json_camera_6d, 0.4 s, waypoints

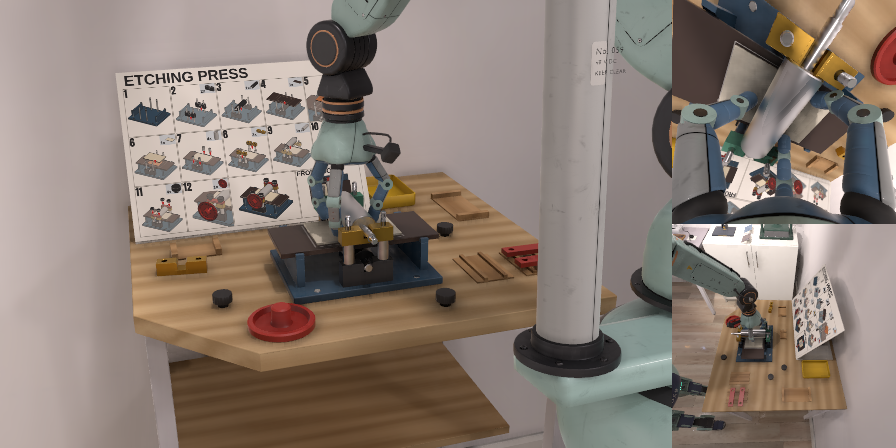R 14 -11 1106, 2 93 36, -96 12 -24, 67, tips 0 -42 146, 36 21 146, -36 21 146. Base. Camera 482, -2 -93 -36
{"arm": {"position": [0.014, -0.011, 1.106], "rotation": [0.267, 0.341, -0.901, -0.964, 0.116, -0.241], "gripper": 0.067, "thumb": [0.000, -0.042, 0.146], "index": [0.036, 0.021, 0.146], "middle": [-0.036, 0.021, 0.146]}, "base": [0.000, 0.000, 0.000]}

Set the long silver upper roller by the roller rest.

{"arm": {"position": [0.013, -0.010, 1.106], "rotation": [0.267, 0.342, -0.901, -0.964, 0.116, -0.241], "gripper": 0.042, "thumb": [0.000, -0.028, 0.146], "index": [0.024, 0.014, 0.146], "middle": [-0.024, 0.014, 0.146]}, "base": [0.000, 0.000, 0.000]}
